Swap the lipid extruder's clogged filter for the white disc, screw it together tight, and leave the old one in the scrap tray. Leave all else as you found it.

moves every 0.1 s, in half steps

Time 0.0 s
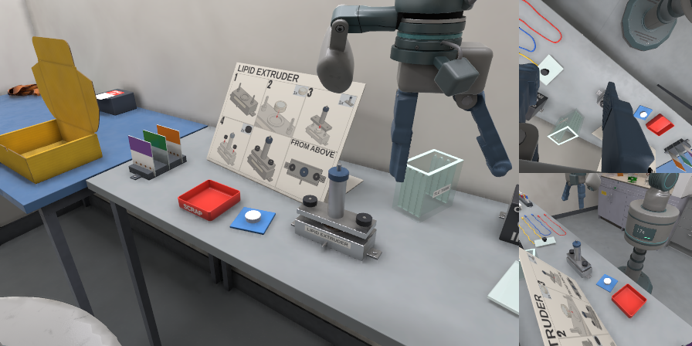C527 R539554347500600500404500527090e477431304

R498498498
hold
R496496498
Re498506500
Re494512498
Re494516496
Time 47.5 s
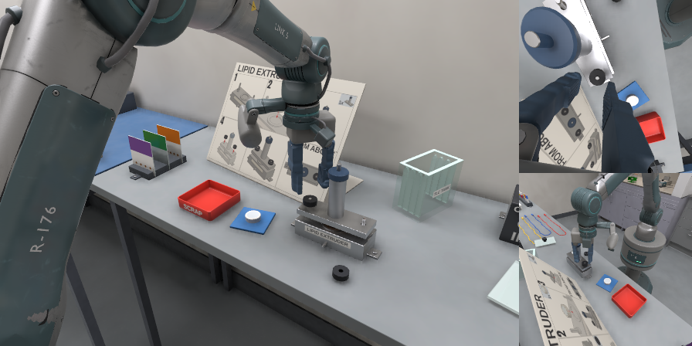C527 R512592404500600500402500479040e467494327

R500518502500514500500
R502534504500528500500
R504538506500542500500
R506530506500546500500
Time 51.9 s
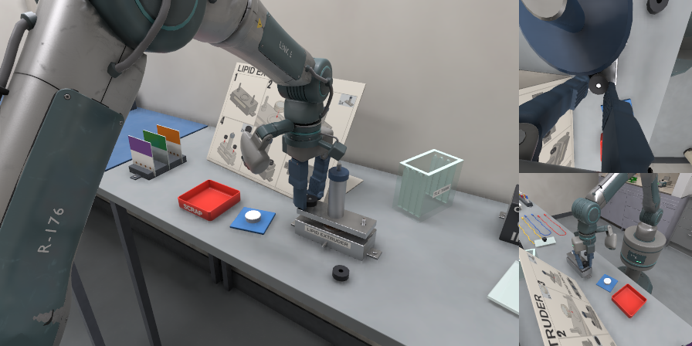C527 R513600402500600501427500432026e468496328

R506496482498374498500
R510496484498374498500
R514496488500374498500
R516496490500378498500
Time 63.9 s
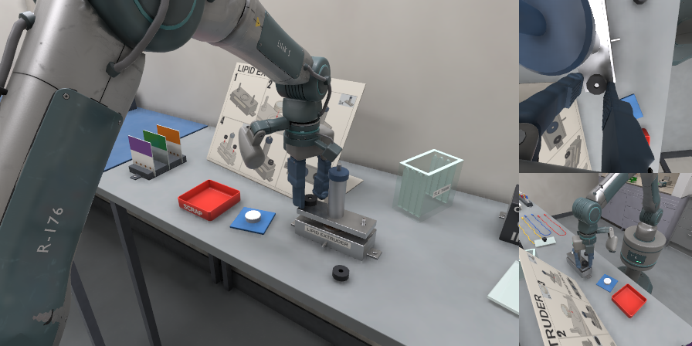C527 R513600403500600500406500465036e468496328

R504496516500602500500
R504498510502572500486
R502496500502518500500
R498496492500464500500
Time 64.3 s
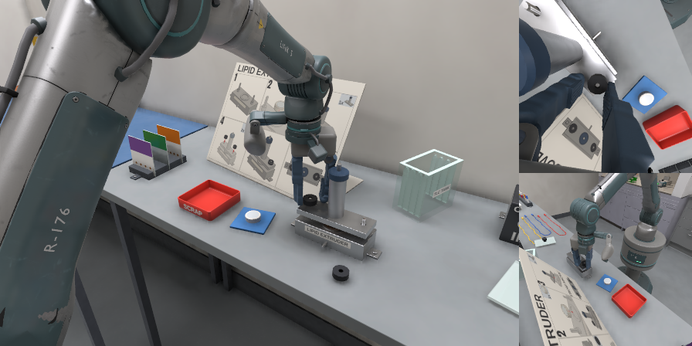C527 R514600405500600500400500500029e469497330

R496496488500416500500
R494498484500390500500
R498498482500376498500
R502498482500374498500
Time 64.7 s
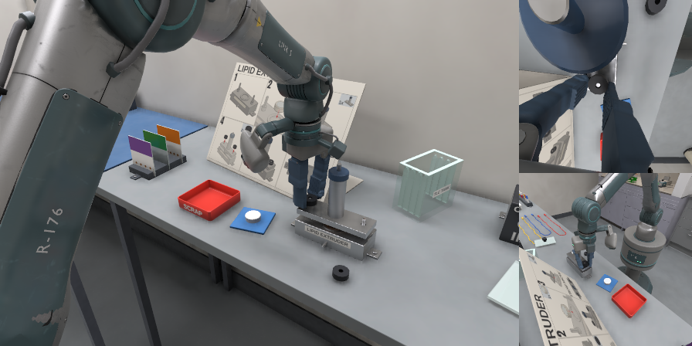C527 R513600402500600500427500432028e468496328

R506498484500374498490
R510498486500374498500
R514498488500374498500
R516498492500378498500
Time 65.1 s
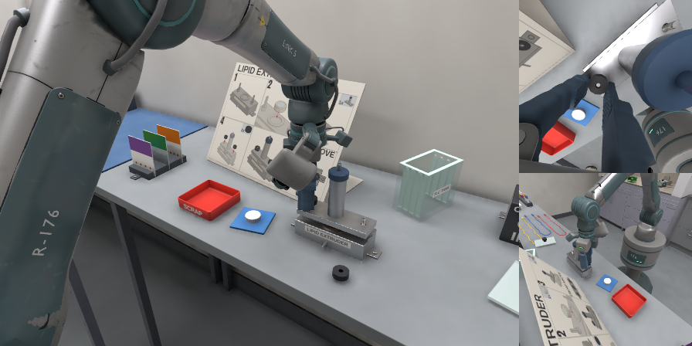C527 R515600399500600500505500400028e469495326

R514498496500398498500
R512498500500426498510
R504498502500482498508
R496498502500536498500
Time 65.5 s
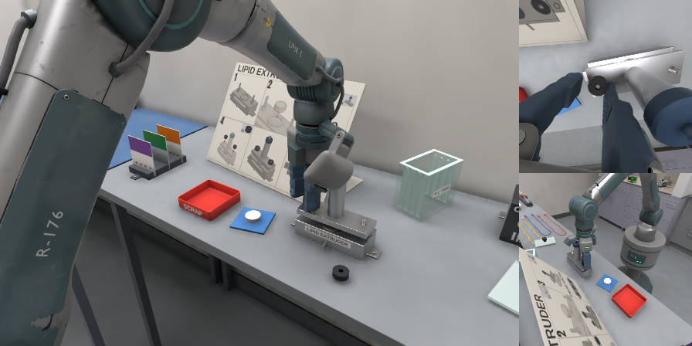C527 R517600399500600500540500408036e470495326

R486496502500584498500
R480496504502612500500
R478496508502626500500
R482496510502628500500
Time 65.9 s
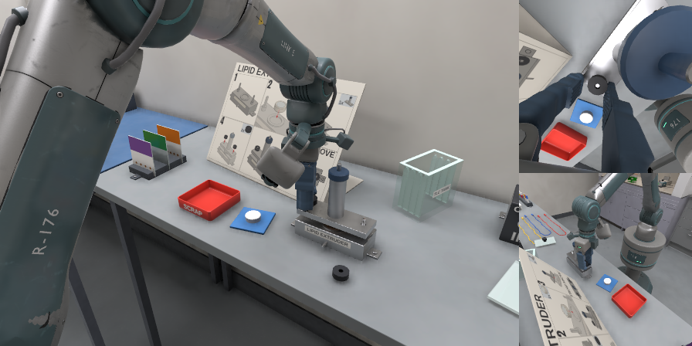C527 R514600400500600500466500406036e468494326

R486498514500626500500
R490498518500626500500
R496498520502626502500
R502496518502622500500
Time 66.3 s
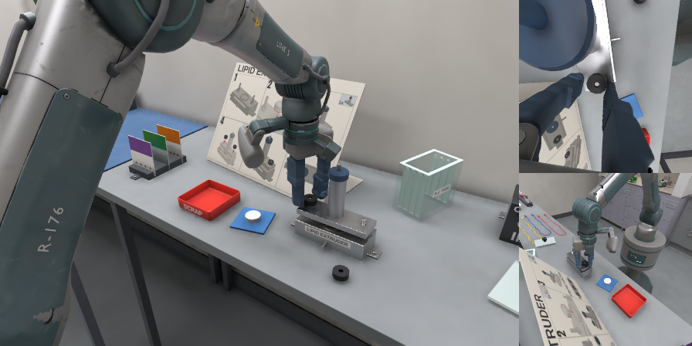C527 R513600403500600500406500465036e468496328

R506496514502602500500
R504498510500572500486
R502498500500518500500
R498498492500464500500
